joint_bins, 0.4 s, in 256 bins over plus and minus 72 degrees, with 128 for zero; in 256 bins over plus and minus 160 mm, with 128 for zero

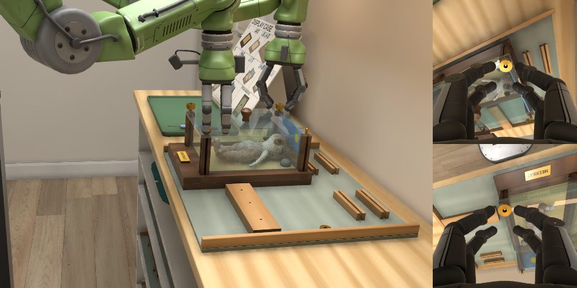R joints -26 -43 70 83 126 138 75, 361 -75 143, 5 -2 -100, 22 98 0, 27, tips 19 -22 147, 18 22 147, -18 21 147, -18 -21 146. L joints -13 10 44 53 131 137 -63, 550 76 143, -3 -5 -100, 90 -43 -1, 28, tips 18 22 146, 18 -22 147, -18 -21 147, -18 21 147. Torso joints 845. Base. Camera 108 -1015 455, 25 91 -34, 97 -24 7

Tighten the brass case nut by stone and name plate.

127 121 140 118 139 118 52 55 128 128 128 128 128 128 128 128 128 128 128 128 128 136 112 141 127 127 215 57 128 128 128 128 128 128 128 128 128 128 128 128 127 128 128 128
